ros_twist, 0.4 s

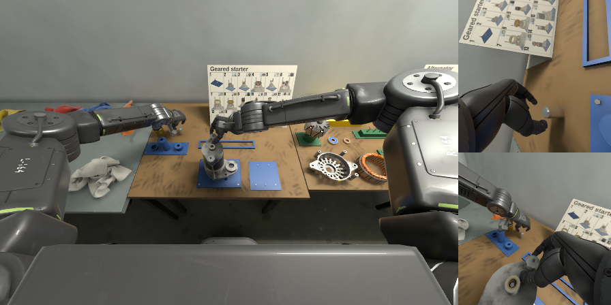R 476 57 203, -16 46 -87, 95 31 -1, 20, tips 17 17 104, 13 62 105, 5 37 62, -8 33 55, -18 33 50. L 665 252 68, 23 29 -93, -79 62 0, 21, tips 13 -16 104, 13 -63 106, 5 -37 63, -8 -34 56, -18 -33 50. Base. Head 0 56. Camera 124 1 629, 56 0 -83, 0 -100 0

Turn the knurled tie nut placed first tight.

right_twist: {linear: {x: 0.007, y: -0.001, z: 0.003}, angular: {x: 0.01, y: -0.01, z: 0.26}}
right_gripper: {position: 0.019}
right_thumb: {thumb_x: -0.006, thumb_y: 0.003, thumb_z: 0.000}
right_index: {index_x: 0.000, index_y: 0.000, index_z: 0.000}
right_middle: {middle_x: 0.000, middle_y: 0.000, middle_z: 0.000}
right_ring: {ring_x: 0.000, ring_y: 0.000, ring_z: 0.000}
right_little: {little_x: 0.000, little_y: 0.000, little_z: 0.000}
left_twist: {linear: {x: 0.000, y: 0.000, z: 0.000}, angular: {x: 0.00, y: 0.00, z: 0.00}}
left_gripper: {position: 0.021}
left_thumb: {thumb_x: 0.000, thumb_y: 0.000, thumb_z: 0.000}
left_index: {index_x: 0.000, index_y: 0.000, index_z: 0.000}
left_middle: {middle_x: 0.000, middle_y: 0.000, middle_z: 0.000}
left_ring: {ring_x: 0.000, ring_y: 0.000, ring_z: 0.000}
left_little: {little_x: 0.000, little_y: 0.000, little_z: 0.000}
cmd_vel: {linear: {x: 0.000, y: 0.000}, angular: {z: 0.000}}
head: {pan: 0.00, tilt: 0.00}
